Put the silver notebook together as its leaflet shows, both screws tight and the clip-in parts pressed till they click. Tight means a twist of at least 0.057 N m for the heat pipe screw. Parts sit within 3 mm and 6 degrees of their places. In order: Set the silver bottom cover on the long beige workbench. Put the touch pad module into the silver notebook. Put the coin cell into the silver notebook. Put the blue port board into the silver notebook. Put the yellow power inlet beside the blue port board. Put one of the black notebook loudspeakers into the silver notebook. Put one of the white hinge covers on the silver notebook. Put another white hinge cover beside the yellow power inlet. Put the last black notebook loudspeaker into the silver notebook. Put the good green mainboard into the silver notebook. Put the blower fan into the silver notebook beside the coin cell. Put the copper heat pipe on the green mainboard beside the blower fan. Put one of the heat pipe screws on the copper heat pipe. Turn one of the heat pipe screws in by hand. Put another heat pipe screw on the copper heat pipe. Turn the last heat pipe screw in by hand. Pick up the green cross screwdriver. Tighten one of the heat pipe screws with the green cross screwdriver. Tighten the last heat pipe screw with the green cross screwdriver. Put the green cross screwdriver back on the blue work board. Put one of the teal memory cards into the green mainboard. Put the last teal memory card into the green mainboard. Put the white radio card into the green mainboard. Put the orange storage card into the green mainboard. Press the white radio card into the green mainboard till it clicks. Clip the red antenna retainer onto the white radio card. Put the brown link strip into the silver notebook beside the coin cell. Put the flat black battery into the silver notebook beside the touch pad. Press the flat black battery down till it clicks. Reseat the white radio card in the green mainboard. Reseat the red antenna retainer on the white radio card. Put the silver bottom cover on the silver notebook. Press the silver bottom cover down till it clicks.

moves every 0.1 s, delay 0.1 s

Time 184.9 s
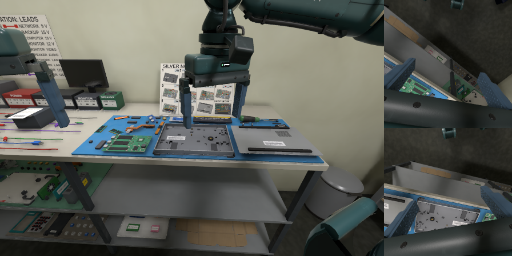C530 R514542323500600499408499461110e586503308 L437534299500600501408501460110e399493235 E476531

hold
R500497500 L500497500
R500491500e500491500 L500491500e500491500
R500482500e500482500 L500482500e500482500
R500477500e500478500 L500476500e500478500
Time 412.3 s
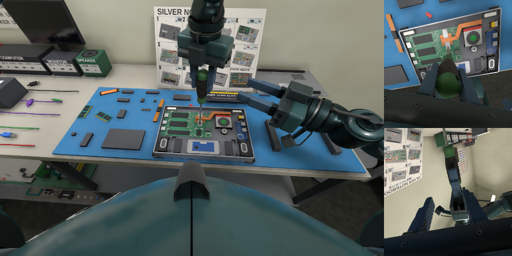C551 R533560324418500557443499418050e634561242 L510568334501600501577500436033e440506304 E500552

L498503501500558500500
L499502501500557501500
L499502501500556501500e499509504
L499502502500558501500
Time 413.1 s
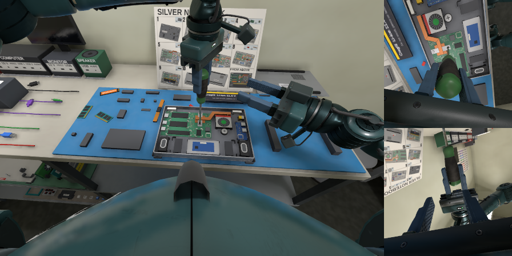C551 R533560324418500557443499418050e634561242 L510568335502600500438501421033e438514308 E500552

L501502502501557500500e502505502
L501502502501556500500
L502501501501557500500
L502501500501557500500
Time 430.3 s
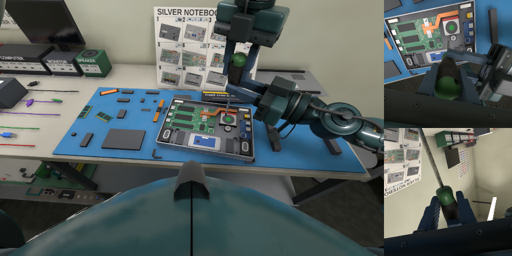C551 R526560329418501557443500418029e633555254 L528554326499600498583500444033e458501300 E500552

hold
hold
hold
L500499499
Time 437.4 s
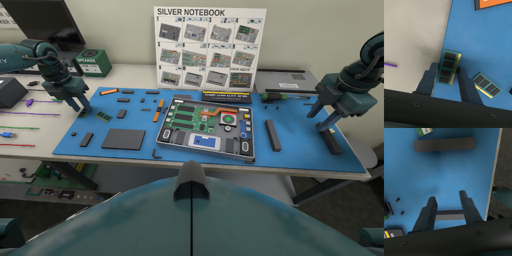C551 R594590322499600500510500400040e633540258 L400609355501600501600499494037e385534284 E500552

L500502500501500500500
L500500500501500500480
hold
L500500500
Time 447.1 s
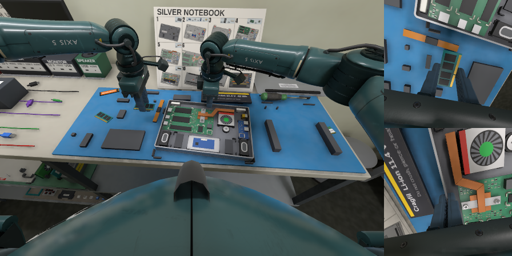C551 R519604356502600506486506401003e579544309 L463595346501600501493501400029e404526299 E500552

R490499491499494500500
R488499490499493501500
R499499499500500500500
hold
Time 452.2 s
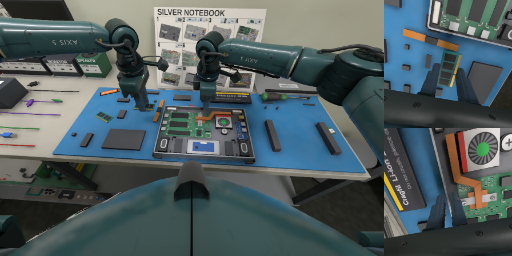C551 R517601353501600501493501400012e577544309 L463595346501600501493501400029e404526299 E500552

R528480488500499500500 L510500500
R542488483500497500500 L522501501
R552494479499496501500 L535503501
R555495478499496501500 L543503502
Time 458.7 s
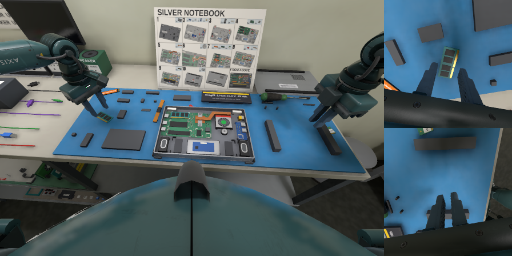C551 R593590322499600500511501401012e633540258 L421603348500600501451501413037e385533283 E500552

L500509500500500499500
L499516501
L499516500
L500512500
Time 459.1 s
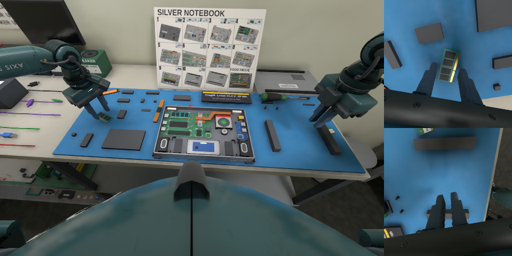C551 R593590321499600500511501401012e633540258 L421607349501600501451501413037e385535283 E500552

L500508500
L500504501
L500502500
L500501500500500500480
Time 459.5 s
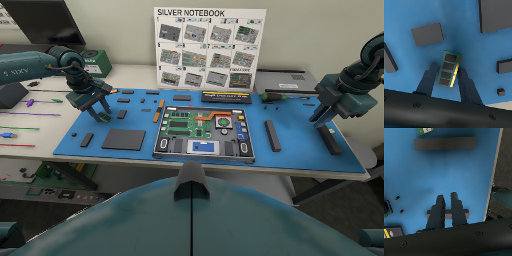C551 R593590322499600500511501401012e633540258 L421610349501600501451501413037e385536284 E500552

hold
hold
hold
L500499500
L500492500
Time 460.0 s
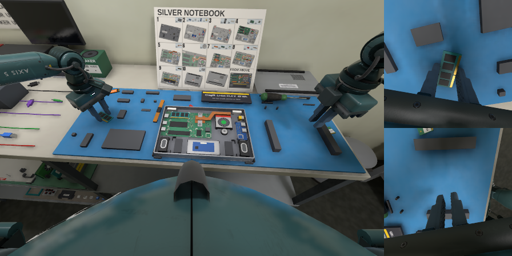C551 R593590322499600500511501401012e633540258 L421610349501600501451501413029e385536284 E500552

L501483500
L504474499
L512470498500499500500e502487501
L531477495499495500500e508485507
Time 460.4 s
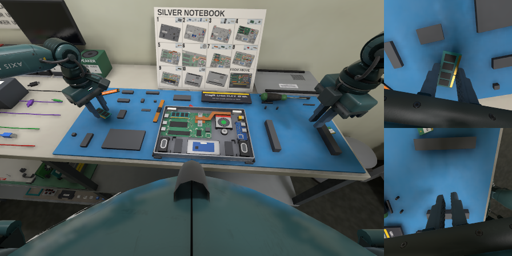C551 R593590322499600500511501401012e633540258 L421604348501600501451502413029e385534283 E500552

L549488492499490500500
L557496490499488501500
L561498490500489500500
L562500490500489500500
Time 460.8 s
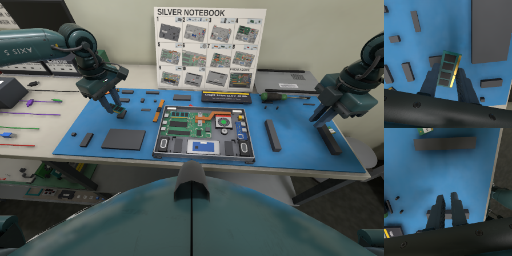C551 R593590321499600500511501401012e633540258 L440597345500600500463500407030e391529289 E500552

L562500490500489500500
L562500490500489499500e536494524
L560500490500489499500
L555500491500488500500
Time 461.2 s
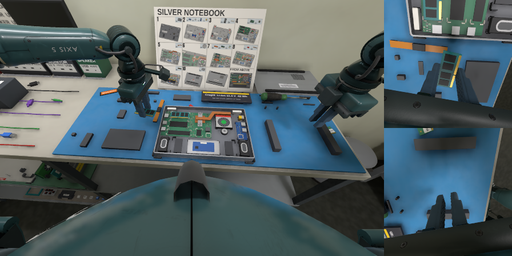C551 R593590322499600500511501401012e633540258 L471597340501600500480500402029e410527302 E500552

L549501492500489500500
L537505494500493499500
L525508496500497499500
L512506498
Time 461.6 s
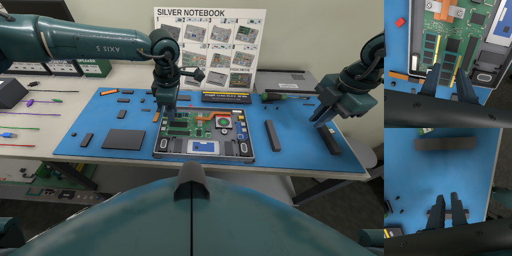C551 R593590322499600500511501401012e633540258 L490598336501600500494500400029e422528308 E500552

hold
hold
hold
hold
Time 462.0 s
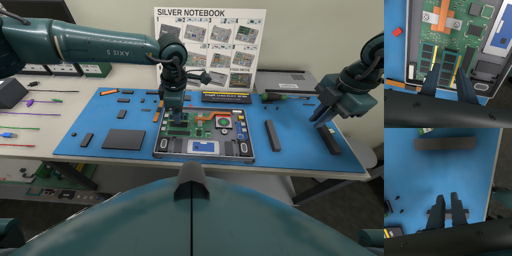C551 R593590322499600500511501401012e633540258 L492599336501600500494500400029e423528308 E500552

hold
L500507500501500500500
L500515500501501500500
L500516500
L500511501
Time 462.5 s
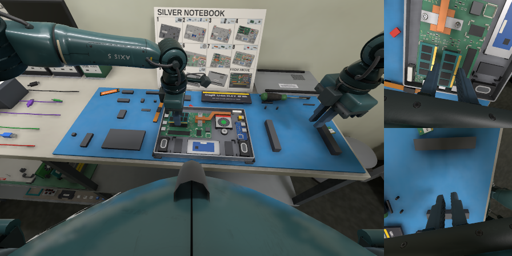C551 R593590322499600500511501401012e633540258 L492603336501600501493501400029e423531309 E500552

L500507500
L500505500
L500505500
L500505500
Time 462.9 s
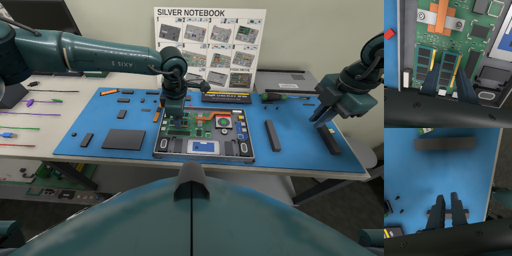C551 R593590322499600500511501401012e633540258 L492606336501600501493501400029e424532309 E500552

L500506499
L500507499
L500507500
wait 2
L500506500
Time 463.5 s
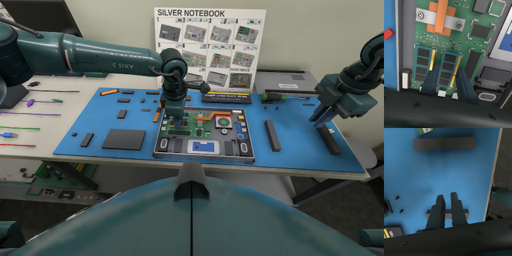C551 R593590322499600501511501401012e633540258 L492607336501600501493501400029e424532309 E500552

L500504500
L500503500
L500502500500500500510
L500501500500500500503
R501500501500498500525 L500499501
R505501502500485500500 L500492501
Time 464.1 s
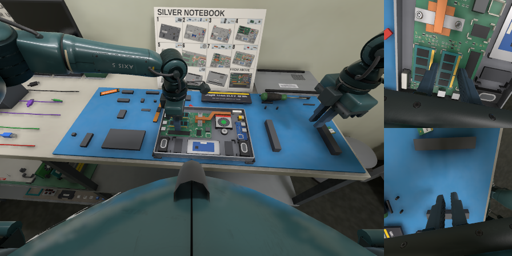C551 R593590322499600500512501401012e633540258 L492607336501600501493501400032e424532309 E500552

R509502503500472500500 L499484500e498489498
R512503503500466499500 L492478498e491484495
R512503503500464499500 L483477497
R511502503500464500500 L467482495
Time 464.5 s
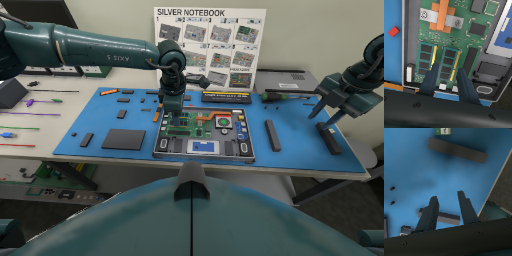C551 R597591323499600500551500414037e633540257 L489600336501600501493501400032e419527307 E500552

R511502503500465500500e501497497 L453489491e478496490
R511502503500465499500 L445494490e452497474
R512503503500464499500 L442495489e449502468
R512503503500464500500 L441496489e452503464
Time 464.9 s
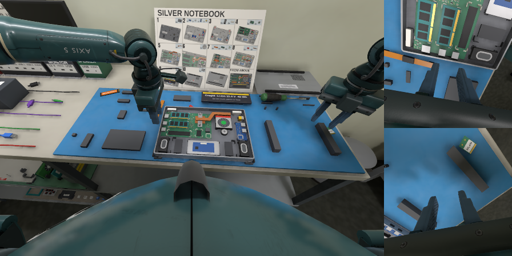C551 R602592324499600500588500452037e634540256 L468595332501600501493501400032e399526296 E500551

R512502504500465500500 L442495490e460502464
R511502503500465500500 L443495490e462505461
R511503503500465500500 L443496490499500500500e467505460
R511503503500464500500 L443496490
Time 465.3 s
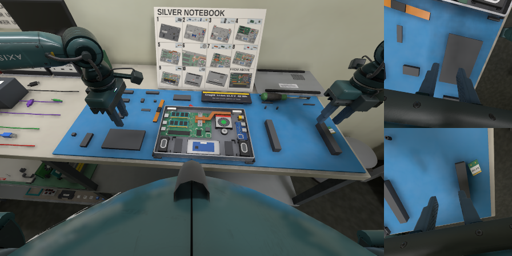C551 R608593325499600500600501505037e634540255 L443593328501600501493501400032e382527278 E500552

R511503503500464500500 L445495491
R511502503500465500500 L448496491
R512502504501465499500 L454497492
R512503504501465499500 L464497494
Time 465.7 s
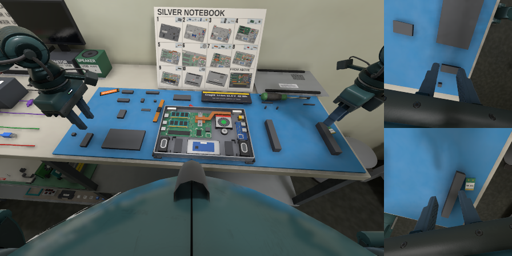C551 R612594327499600499587501550037e634541255 L421591324502600501493501400032e374531265 E500552

R512503503500465500500 L473498496
R511503503499464500500e500497502 L485499498
R510503503499464500500
R510502503500464500500
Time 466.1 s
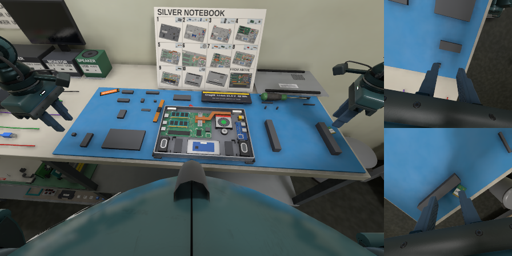C551 R617596328499600499543501590037e634541256 L409591322501600501493501400032e371533257 E500552

R509503502500465500500 L500501500
R508503502500465500500
R507505502500468500500
R507513502500480499500
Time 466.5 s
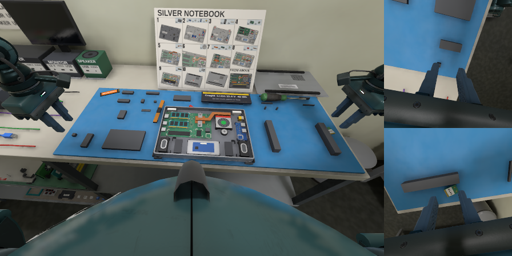C551 R621597329499600499491501600037e634542256 L409591322501600501493501400032e371533257 E500552

R507519502
R504513501
R501504500
hold
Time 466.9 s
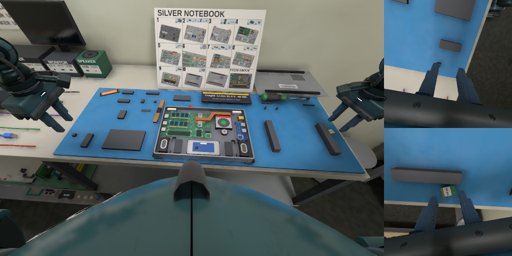C551 R623603330500600499480501598037e634543256 L409591322501600501493501400032e371533257 E500552

hold
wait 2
R500508501500500501500
R500516501
R500517500
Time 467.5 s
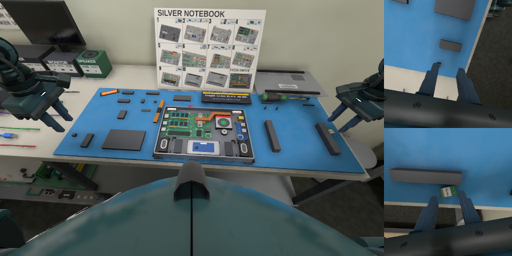C551 R624605330499600499480501598037e634543257 L409591322501600501493501400032e371533257 E500552

R500512500501500500500
R500508500
R500505500
hold
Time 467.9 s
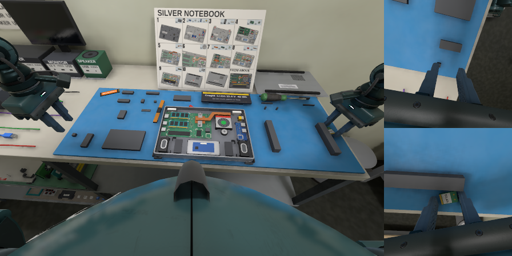C551 R623610330499600500480500598037e633544257 L409591322501600501493501400032e371533257 E500552

R500500500500500500480
hold
hold
hold
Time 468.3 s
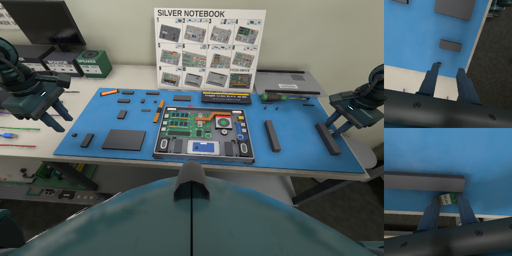C551 R623611330499600500480500598029e633544257 L409591322501600501493501400032e371533257 E500552

R500499500
R500492500
R499484500
R495474500
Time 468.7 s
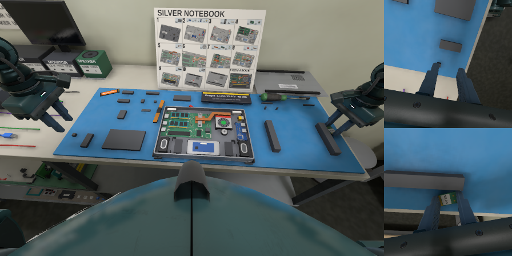C551 R623607330499600500480500598029e634544256 L409591322501600501493501400032e371533257 E500552

R487470500500501500500
R469477499500502500500e499494506
R450489498499504500500e497496512
R440496497499505500500e494499518
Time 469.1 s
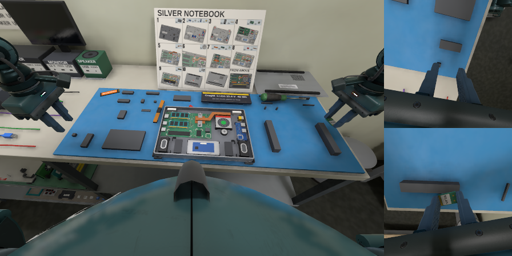C551 R610597330500600500483500599029e633541258 L409591322501600501493501400032e371533257 E500551

R437499497500504501500e492501521
R437500497500504501500e489501526 L500499500
R436500498500504501500e486501530
R437500498500504501500e482499534
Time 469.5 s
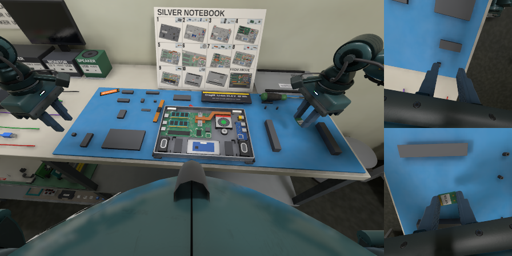C551 R583597329500600500490500599029e628541269 L409590322501600501493501400032e371533257 E500552

R437500497500505501500
R437500497500505500500
R437501497500504500500
R438501497500504501500
